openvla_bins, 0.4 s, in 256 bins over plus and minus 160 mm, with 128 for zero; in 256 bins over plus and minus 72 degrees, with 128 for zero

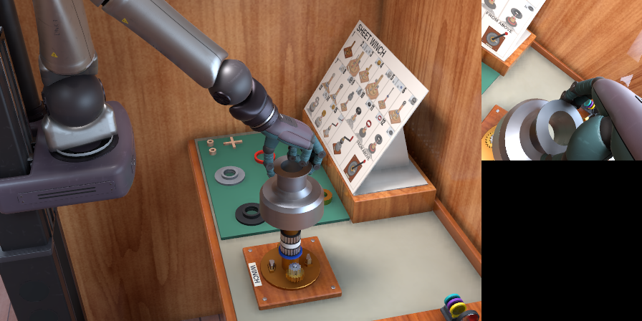R 97 14 1133, 3 82 57, 98 -13 13, 60, tips 15 8 125, 24 85 125, 6 81 125, -10 42 56, -22 42 51. Base. Camera 954, -3 -82 -57

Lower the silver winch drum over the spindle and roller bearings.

129 132 131 128 128 128 120 127 128 127 128 128 128 128 128 128 128 129 127 128 128 128 128 128 128
